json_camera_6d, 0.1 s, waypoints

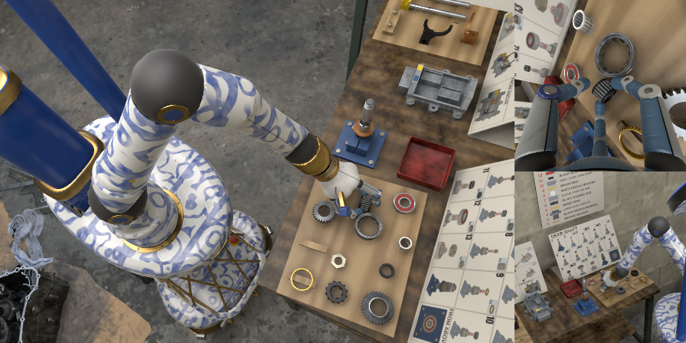R 253 70 894, 68 49 54, -64 3 77, 37, tips 0 -26 147, 23 13 147, -24 13 147. Base. Camera 919, -13 -40 -91
{"arm": {"position": [0.253, 0.070, 0.894], "rotation": [-0.356, 0.873, -0.334, -0.637, 0.035, 0.770], "gripper": 0.037, "thumb": [0.000, -0.026, 0.147], "index": [0.023, 0.013, 0.147], "middle": [-0.024, 0.013, 0.147]}, "base": [0.000, 0.000, 0.000]}

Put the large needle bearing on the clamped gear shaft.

{"arm": {"position": [0.254, 0.062, 0.884], "rotation": [-0.355, 0.872, -0.336, -0.717, -0.023, 0.697], "gripper": 0.023, "thumb": [0.000, -0.026, 0.147], "index": [0.019, 0.013, 0.145], "middle": [-0.019, 0.012, 0.146]}, "base": [0.000, 0.000, 0.000]}
